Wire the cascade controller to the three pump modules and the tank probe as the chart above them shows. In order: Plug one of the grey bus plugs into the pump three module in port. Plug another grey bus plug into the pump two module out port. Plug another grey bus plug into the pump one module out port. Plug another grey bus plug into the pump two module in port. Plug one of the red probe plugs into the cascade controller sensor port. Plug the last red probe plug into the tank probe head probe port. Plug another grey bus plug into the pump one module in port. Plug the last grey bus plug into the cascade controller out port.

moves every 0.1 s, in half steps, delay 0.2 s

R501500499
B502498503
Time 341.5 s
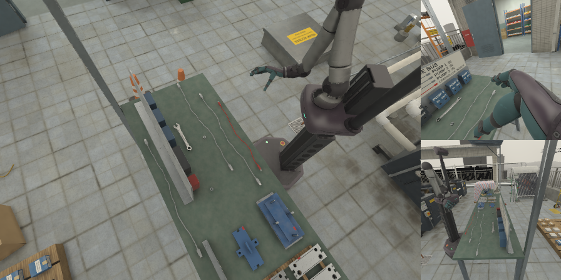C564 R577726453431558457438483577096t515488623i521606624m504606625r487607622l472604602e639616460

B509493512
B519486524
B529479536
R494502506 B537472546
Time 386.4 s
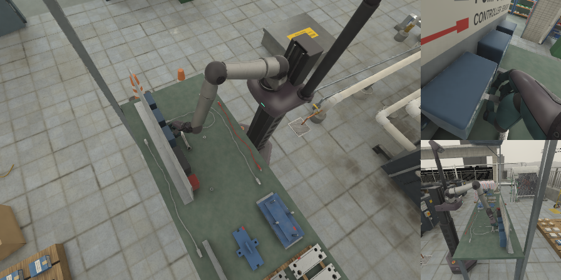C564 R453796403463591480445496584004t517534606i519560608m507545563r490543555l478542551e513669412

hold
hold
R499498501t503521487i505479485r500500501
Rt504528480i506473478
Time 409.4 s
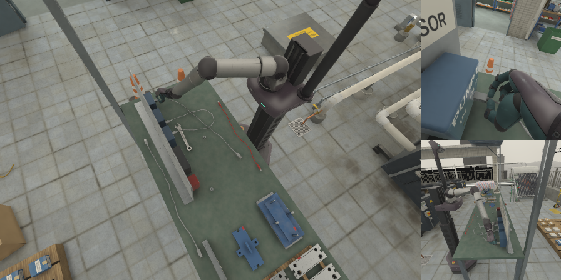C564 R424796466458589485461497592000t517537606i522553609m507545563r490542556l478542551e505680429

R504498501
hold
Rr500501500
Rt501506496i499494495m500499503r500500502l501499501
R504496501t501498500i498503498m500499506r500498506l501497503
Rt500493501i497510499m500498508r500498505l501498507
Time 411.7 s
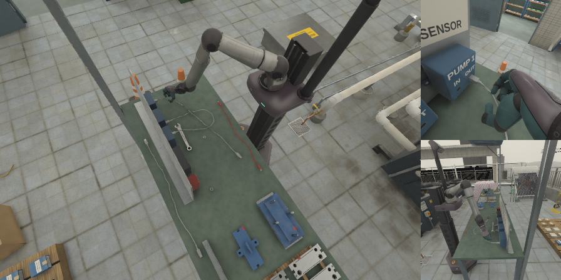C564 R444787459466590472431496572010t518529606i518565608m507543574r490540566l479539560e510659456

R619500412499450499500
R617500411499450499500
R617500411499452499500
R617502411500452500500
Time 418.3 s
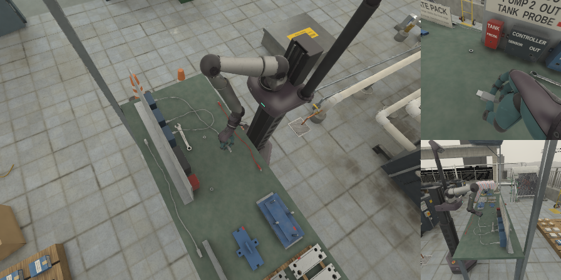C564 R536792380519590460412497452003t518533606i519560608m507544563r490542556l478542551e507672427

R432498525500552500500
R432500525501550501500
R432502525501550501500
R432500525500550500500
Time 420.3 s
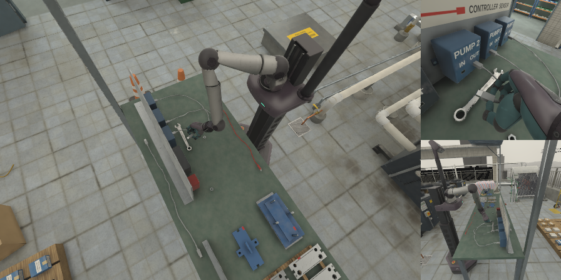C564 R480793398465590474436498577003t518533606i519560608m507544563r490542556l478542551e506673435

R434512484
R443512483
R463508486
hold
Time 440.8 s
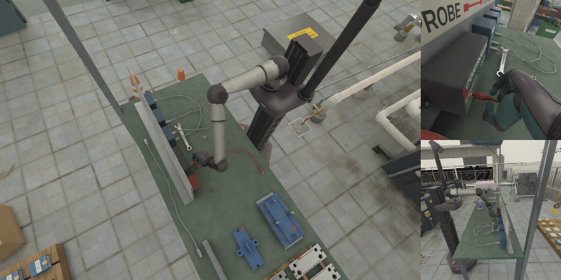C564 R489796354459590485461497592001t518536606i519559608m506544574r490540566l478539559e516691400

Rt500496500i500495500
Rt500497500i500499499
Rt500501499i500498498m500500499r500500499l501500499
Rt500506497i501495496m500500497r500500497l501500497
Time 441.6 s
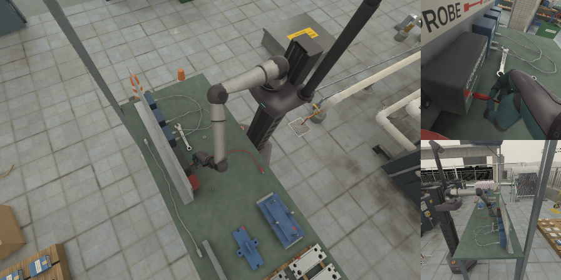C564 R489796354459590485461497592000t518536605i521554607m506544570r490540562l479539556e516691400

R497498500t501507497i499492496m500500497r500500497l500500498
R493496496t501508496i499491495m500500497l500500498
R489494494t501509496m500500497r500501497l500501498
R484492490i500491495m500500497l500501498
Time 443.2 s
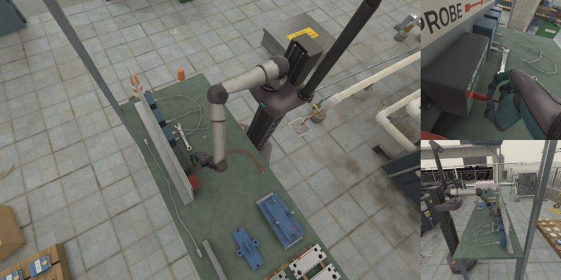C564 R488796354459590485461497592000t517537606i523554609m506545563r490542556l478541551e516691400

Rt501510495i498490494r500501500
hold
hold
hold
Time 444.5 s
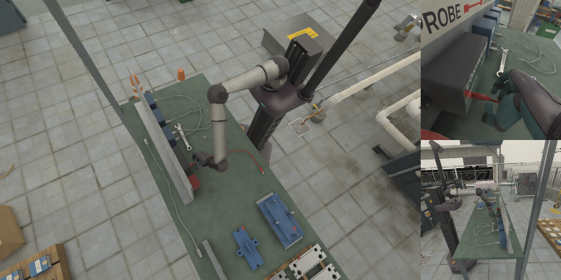C564 R489796354459590485461497592010t518529607i518565608m506544571r490540565l479540557e516690400

R507484507l500500501
R516470510500498500500
R534454517500486500500e490456521
R557448523499474501500
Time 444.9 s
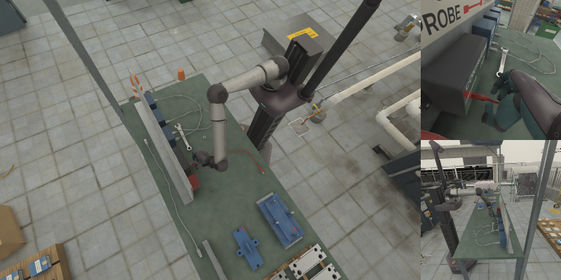C564 R490794355459590485461497592010t518529606i518565608m506544574r490540566l478540559e516689401

R588458523499464501500
R616474517500460500500
R634488510500458500500
R643494507500458500500
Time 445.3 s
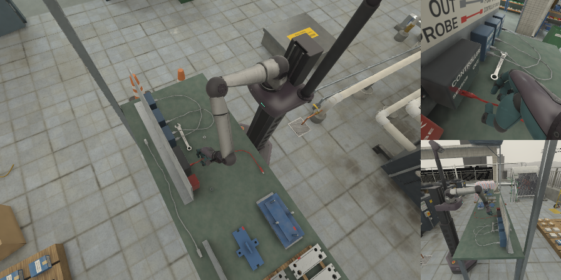C564 R501787357462590478447498585010t518529606i518564608m506544574r490540566l478540559e515681403

R646498507500456500500e528498458
R646500507500456500500t500499500i500501500e535508451
R646504507500456500500e538516445
R646508504500456500500e545522438
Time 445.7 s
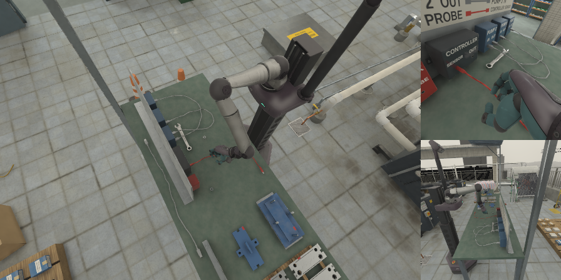C564 R524787357467590470428497570010t518529606i518565608m506544574r490540566l478540559e519679396

R644510506500454500500
R644516506500452500500
R643518507500450500500
R643522507500448500500
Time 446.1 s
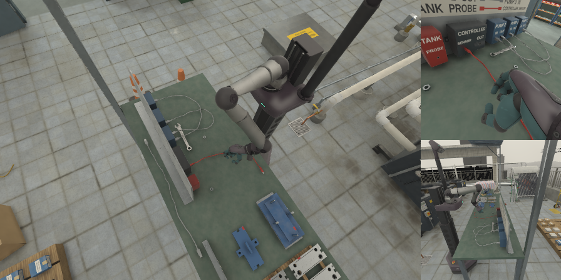C564 R546789357475590463414497550011t518528606i518565608m506544574r490540566l478540559e527683386

R641524506500448500500
R641526506499448499500e589552434
R637526504499450499500
R630526506499452499500
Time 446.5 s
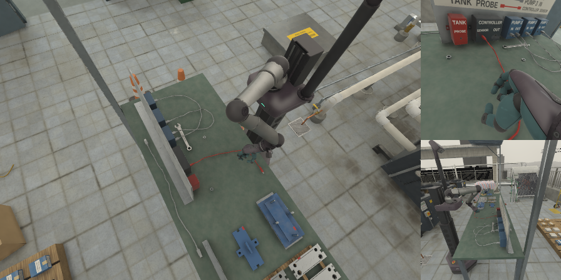C564 R569792357486590458403497525011t518528606i518565608m506544574r490540566l478540559e540689375

R607520506500460500500
R582516506500470500500
R549510504500482500500
R525504503
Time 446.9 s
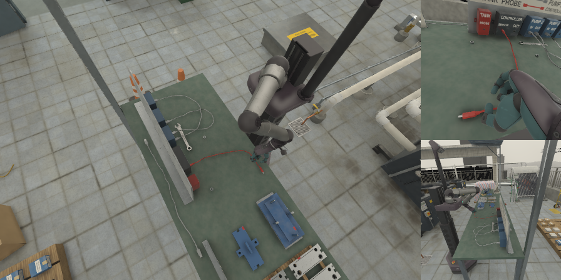C564 R587796357496590456400497502011t518528606i518565608m506544574r490540566l478540559e553695367

hold
hold
hold
R501510484
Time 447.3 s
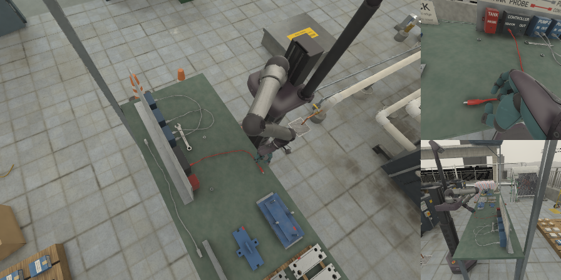C564 R590797357498590456400497498011t518528606i518565608m506544574r490540566l478540559e555696366

R503524469
R501538459
R503544460
R501544470
R503542483
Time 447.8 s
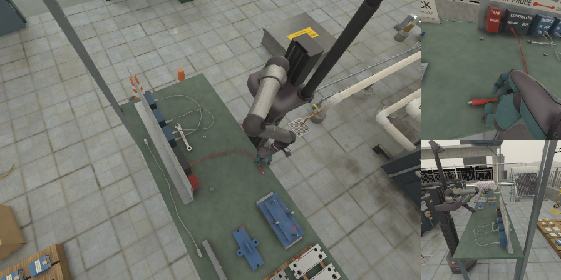C564 R591801353498590456400497498011t518528606i518565608m506544574r490540566l478540559e556699366

R501530493
hold
hold
Rt499499501
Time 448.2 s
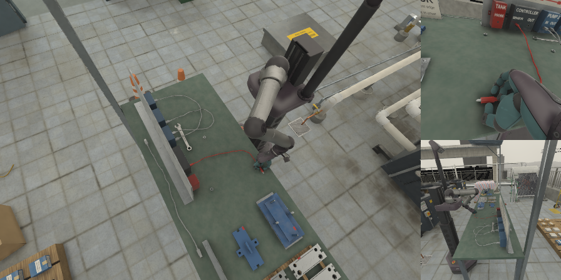C564 R591807349498590456400497498011t518529606i518565608m506544574r490540566l478540559e558702365

hold
R499502501499500501500t499504501i500495500
hold
Ri500495500
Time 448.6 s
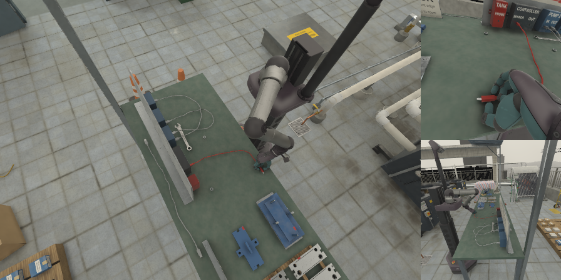C564 R591807349498590456400497498010t518529605i518565608m506544574r490540566l478540559e558702365

Rt499502501i500495500
Rt499500500i501497499
Rt500509496i502490494m500500497r500500498l501500499
Rt501516492i503485490r500500497l501500497
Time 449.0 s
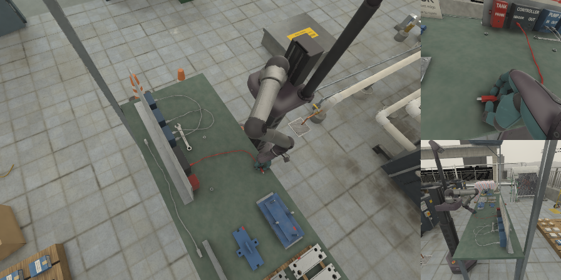C564 R591807349498589455400497498004t518532606i518559608m506544574r490540566l478540559e558702365

Rt501517491i503485490m500500497
R499496501t501517491i503485491m500500497r500500497l500500498
R500490503i502484491m500500497r500500497l500500498
R500476503m500500497l500500498
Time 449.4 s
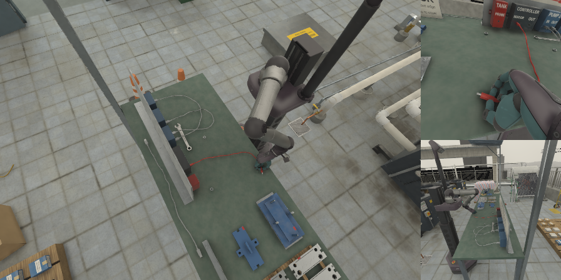C564 R591807349498589455400497498000t519536605i519557606m506544570r490540563l479540556e558702365

R500460503t501512493i502487493m500500497r500500497l501501498
R500458503t500508496i501491496m500500497l501501498
Rt500506497i500493497m500500497r500501497l500501498
R500484503i500493496m500500497l500500498
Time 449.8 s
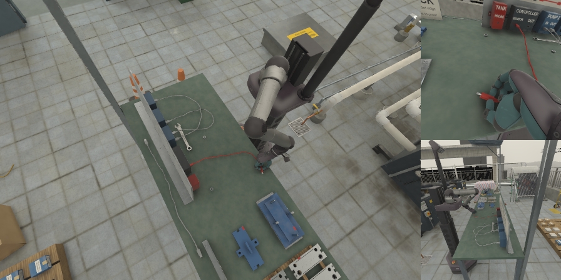C564 R591803349498589455400497498000t518535606i520556607m506544567r490540560l479540554e557699365

Rt501507496r500501498l500501498
hold
Rm500501499r499501499l500501499
hold
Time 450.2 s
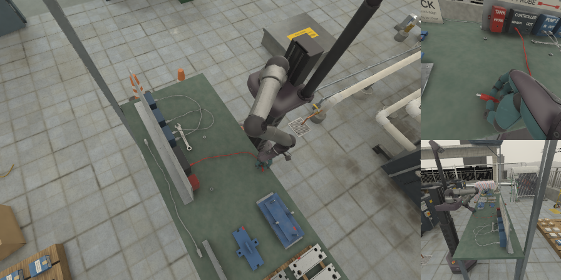C564 R591801349498589455400497498000t518535606i519556607m506544564r490541557l479541551e557697365

R492492500500502500500
R475480497500508500500r500502499e472486511
R448466493500516500500
R418454489501526499500
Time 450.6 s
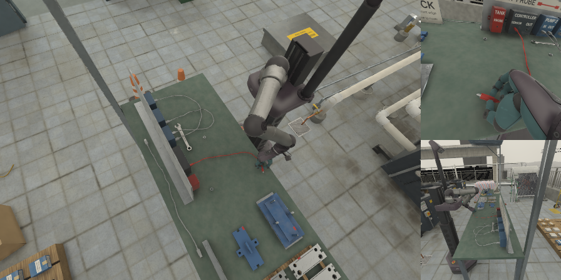C564 R589799349497590456400497500001t518535606i519556607m506545563r490543556l478542551e556697366

R401452486503534500500
R394458484503542500500
R394470484503548500500
R393482483503550500500
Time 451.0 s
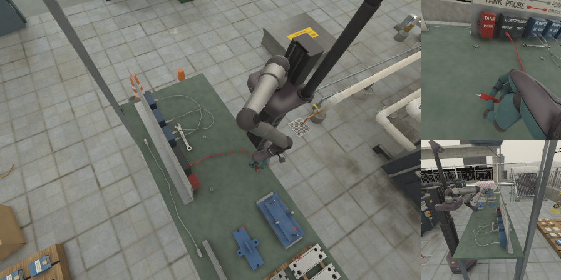C564 R576793347491590457401497515001t518535606i519556607m506545563r490543556l478542551e545689371

R391490482503552500500
R390498483503552500500
R390500483501552499500e453506538
R390500483501550499500e452506540
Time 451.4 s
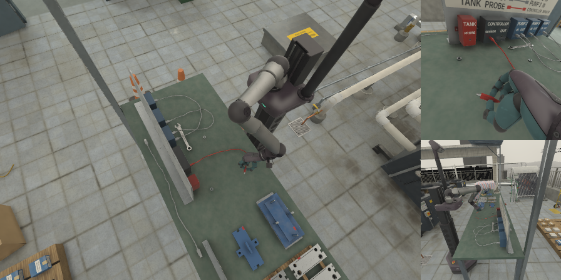C564 R558791344480591463409497541001t518535606i519556607m506545563r490543556l478542551e537686377

R388500482503550497500
R387500483503550497500
R388504482503550497500
R388502482501550499500
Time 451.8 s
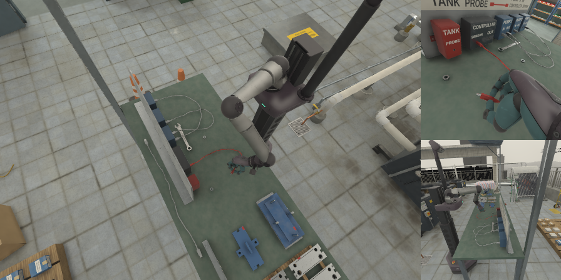C564 R538792341471592472426497567001t518535606i519556607m506545563r490543556l478542551e530688383

R390502480501550499500
R390504480501550499500
R395506477501544499500
R401510472501532499500
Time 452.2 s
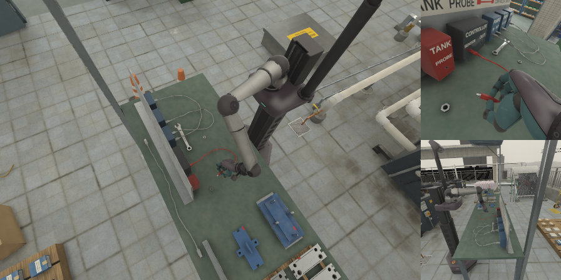C564 R523793338466592481443497582001t518535606i519556607m506545563r490543556l478542551e527691386

R414512470500520500500t500509496i502491495
R429514472t500508496i501492495
R449510480t501510495i502490494
Rt501509496i502491495
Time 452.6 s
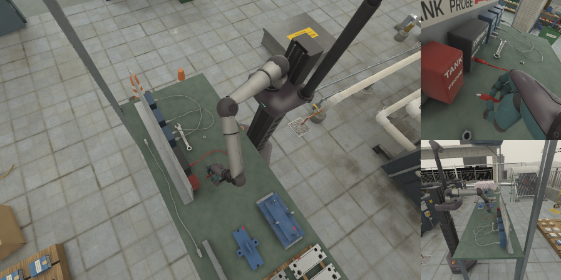C564 R508795334464592486456496590001t518535606i519556607m506545563r490543556l478542551e528696385

Rt500507497i501493496
hold
Ri501493496
hold
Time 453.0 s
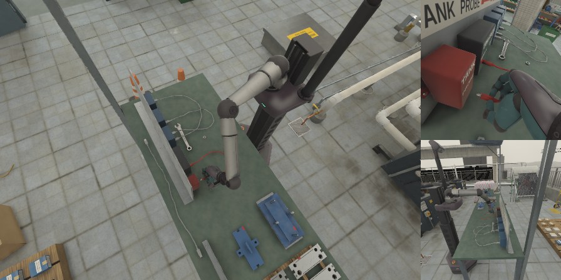C564 R505795332464592486457496590001t518535606i519556607m506545563r490543556l478542551e528697385

hold
R494498497500500497500
R487498496500502497500
R482498493
R480498492500502497500
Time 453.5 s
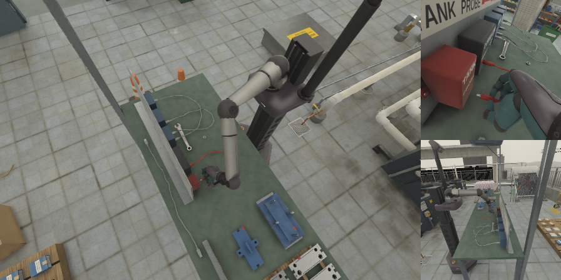C564 R504795332465593487457497590001t518535606i519556607m506545563r490543556l478542551e528697385

R483498492500502497500
R484498493
R486498494
R487498496
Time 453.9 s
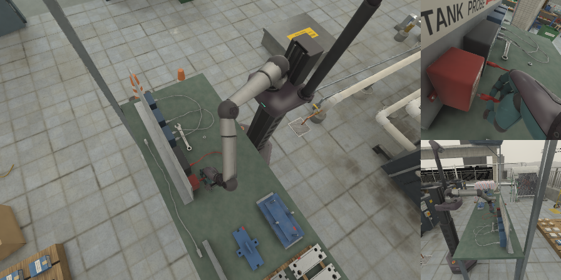C564 R501796330466593487458497591001t518535606i519556607m506545563r490543556l478542551e529698385

R487498496t501508496i502492495
R486498494
Rt501510495i502490494
Rt502512494i502489493
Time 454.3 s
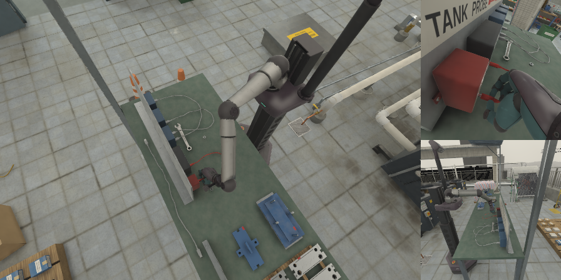C564 R499796329466593487458497591001t517535605i520556607m506545563r490543556l478542551e529699384

Rt503513493i502487492
Rt503515492i503485490
Rt504516491i504484489
R494496500
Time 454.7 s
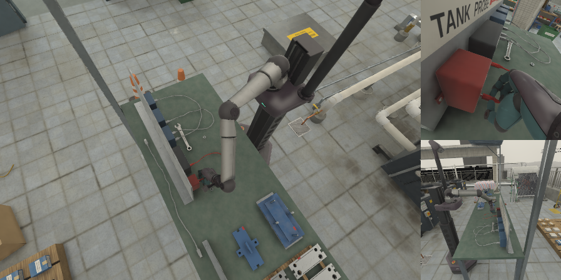C564 R499796329466593487458497591000t516535605i519556607m506545563r490543556l478542551e529700384

Rt504519488i504481486
R497498500t505526481i506475479
R499498501t506527480i507475478
Rt506529480i507473477
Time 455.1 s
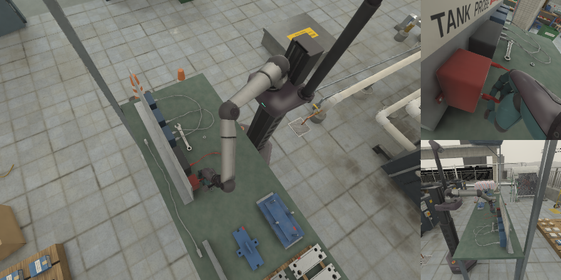C564 R499796329466593487458497591000t516536605i519557607m506545563r490543556l478542551e529700384

R497498500
R496496499
R494496497
R492494497i507472475
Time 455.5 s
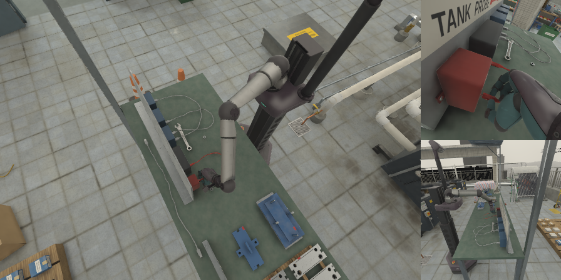C564 R499796329466593487458497591000t516537605i518557608m506545563r490543556l478542551e530700384

R487494496
R486494497
R484494496
hold
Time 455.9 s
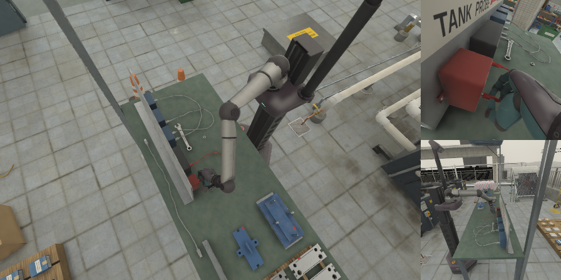C564 R499796328466593487458497591000t516538605i518558608m506545563r490543556l478542551e530700383

hold
hold
R497496500t506521486i506476482
R501498501t502508496i502490495
R503498503499502504500t500499500i500501500
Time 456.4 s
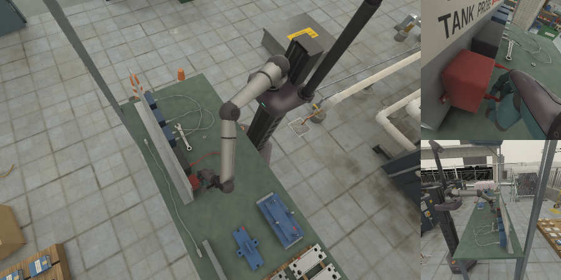C564 R498796328466593487458497591000t516538605i518558608m506545563r490543556l478542551e530700383

R506500503497502506500t500497500i500503500
R516502513496504507500t500496500i499504500
R525502523496504507500
R525500523497504508500i500501500
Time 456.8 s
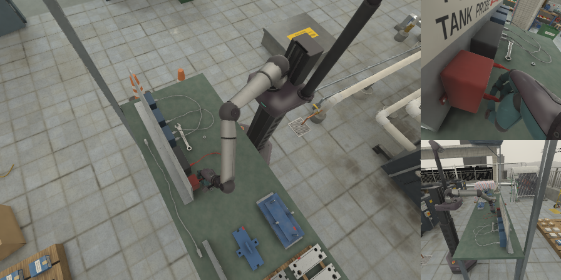C564 R498796328464592486459497591003t515535605i518561608m506545563r490543556l478542551e530700383

R516496516497504508500t501499500m500499503r500499502l500499501
Rm500499507r500496503l501497503
Rt502499501m500498507r500499505l500499504
Rm500500506r500499504l500499503
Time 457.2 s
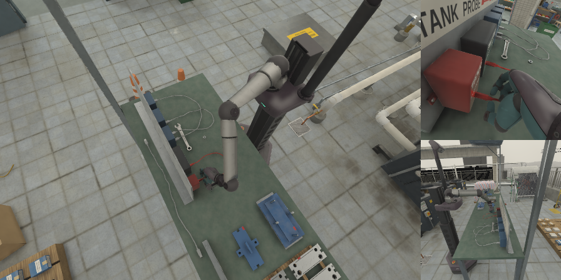C564 R501796331460590486461497592005t516533605i518562608m506544566r490541557l478541552e530699384

R500498503499500501500t501504501i500495500m500500505r500500507l500499506
hold
Rt500504500i500495500
Ri501495500
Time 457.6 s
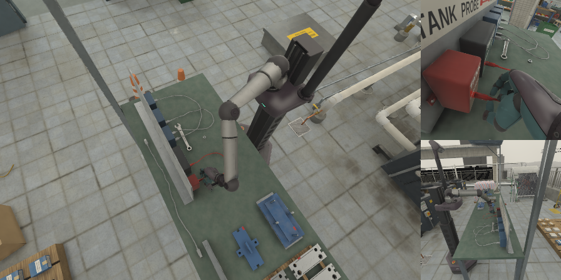C564 R501796331459590485461497592000t518536607i518558608m506543573r490540565l478539559e530699384

Rt500497500i501495500
Ri500497500
Rt500502498i500496497r500500499
Rt501508496i501493495m500500497r500500497l501501498
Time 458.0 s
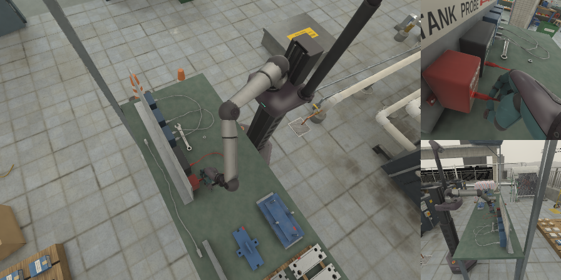C564 R501796331459590485461497592000t517534607i519554609m506543574r490540566l478539559e530699384

Rt501510495i502491494l501501497
Rt501509496m500500497r500500497
Rm500500497r500500497l501500498
Rt501506497i501494497m500500497r500500497l501500498
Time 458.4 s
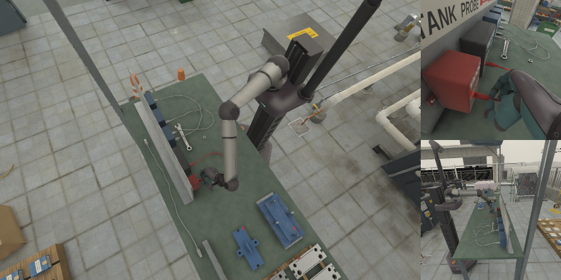C564 R501796331459590485461497592000t518536606i519553607m507543570r490540562l479540556e530699384

R499498501t500503499i500496499m500500497r500500497l500500498
R497496500m500500497r500500497l500500498
R494496497t501504498i501496498m500500497l500500498
R492494494t501505498i501495497m500500497r500501498l500501498
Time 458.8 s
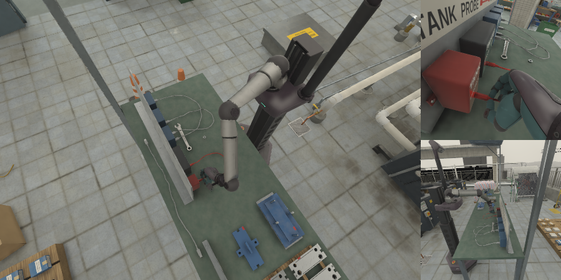C564 R501796331459590485461497592000t517536606i519554608m507543567r490540559l479540554e530699384

R489494492t501506498i501494497m500501498
R486494494t501507497i501493496m500501498r500501499l500501499
R484494496i502491496r499501499l500501499
Rt502508496i502490495m500501499
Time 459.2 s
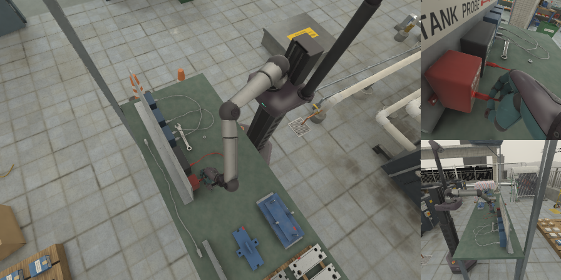C564 R501796330459590486461497592000t516538606i519555608m507544563r490541557l478541552e530699383

Ri502489494r500501499l500501499
R494496500r500501499
R503498503t504508496
R507498507
